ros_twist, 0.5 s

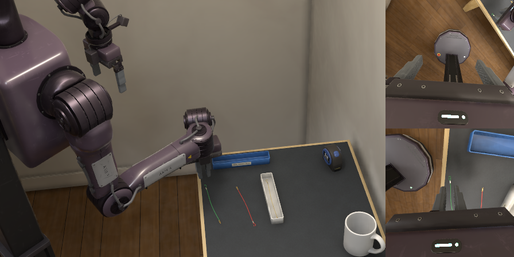R 421 -165 866, 0 0 -100, 88 -47 0, 14. L 307 62 1172, 0 0 -100, 0 -100 0, 110. Camera -349 -1135 2134, 46 59 -66, 73 -67 -10

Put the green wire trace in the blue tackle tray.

right_twist: {linear: {x: -0.008, y: -0.016, z: -0.074}, angular: {x: 0.00, y: 0.00, z: 0.00}}
right_gripper: {position: 0.014}
left_twist: {linear: {x: 0.000, y: -0.001, z: 0.000}, angular: {x: 0.00, y: 0.00, z: 0.00}}
left_gripper: {position: 0.110}
